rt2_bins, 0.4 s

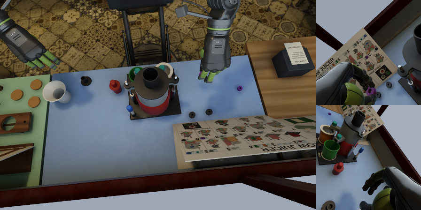R 360 -339 1012, 1 1 -100, 76 64 1, 21, tips 15 29 124, 24 65 125, 6 65 125, -10 40 66, -21 39 59. L 480 173 1014, 1 0 -100, -99 11 -1, 11, tips 16 -34 124, 24 -59 125, 6 -61 125, -10 -42 56, -22 -42 51. Base. Camera 722 1 1513, -29 2 -96, 13 99 -2

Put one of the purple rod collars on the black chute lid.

0 128 127 128 128 128 128 199 128 128 128 128 128 128 128 128 128 128 128 128 128 128 128 128 67 146 128 128 110 255 128 128 128 128 128 128 128 128 128 128 128 128 128 128 128 128 128 128
